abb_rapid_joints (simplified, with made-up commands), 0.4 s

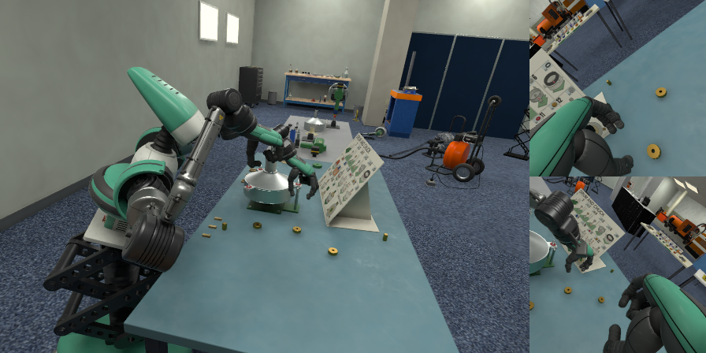R joints 144 85 -62 116 106 -97 29, 421 -306 316, 14 13 -98, 97 19 16, 15, tips 17 26 106, 17 68 107, 7 43 74, -10 40 66, -21 39 59. L joints 132 7 -90 79 81 -72 55, 599 -136 149, 0 -3 -100, -93 37 -1, 40, tips 15 -19 124, 23 -74 125, 6 -74 125, -10 -40 66, -21 -39 59. Torso joints 81. Base. Camera 218 -1064 598, 24 90 -37, 97 -22 8
T_ROB_R: MoveAbsJ [143.7,84.6,-62.3,116.2,106.3,-96.8,29.3], v10, fine, tool0;
T_ROB_R: g_MoveTo 15.0;
T_ROB_R: Set_thumb [16.8,25.7,106.4];
T_ROB_R: Set_index [17.2,68.2,107.5];
T_ROB_R: Set_middle [6.6,43.3,74.4];
T_ROB_R: Set_ring [-9.9,40.0,65.8];
T_ROB_R: Set_little [-21.2,39.3,59.2];
T_ROB_L: MoveAbsJ [132.3,6.8,-89.5,79.0,80.5,-72.4,55.5], v10, fine, tool0;
T_ROB_L: g_MoveTo 39.9;
T_ROB_L: Set_thumb [14.9,-19.3,124.4];
T_ROB_L: Set_index [23.3,-74.1,125.4];
T_ROB_L: Set_middle [6.2,-74.4,125.0];
T_ROB_L: Set_ring [-10.1,-40.1,66.2];
T_ROB_L: Set_little [-21.5,-39.0,59.5];
Set_torso [80.6];
Set_base [0.0,0.0,0.0];

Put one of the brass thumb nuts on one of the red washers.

T_ROB_R: MoveAbsJ [143.7,84.6,-62.4,116.3,106.2,-96.7,29.3], v10, fine, tool0;
T_ROB_R: g_MoveTo 15.2;
T_ROB_R: Set_thumb [16.8,25.3,106.6];
T_ROB_R: Set_index [17.2,68.4,107.6];
T_ROB_R: Set_middle [6.6,43.3,74.5];
T_ROB_R: Set_ring [-10.1,40.3,65.5];
T_ROB_R: Set_little [-20.9,39.2,59.1];
T_ROB_L: MoveAbsJ [126.3,7.5,-95.5,83.5,74.5,-66.4,58.4], v300, fine, tool0;
T_ROB_L: g_MoveTo 39.8;
T_ROB_L: Set_thumb [15.0,-19.2,124.4];
T_ROB_L: Set_index [23.3,-74.3,125.4];
T_ROB_L: Set_middle [6.2,-73.9,125.2];
T_ROB_L: Set_ring [-10.1,-40.1,66.8];
T_ROB_L: Set_little [-20.7,-39.0,59.1];
Set_base [0.0,-0.1,0.0];
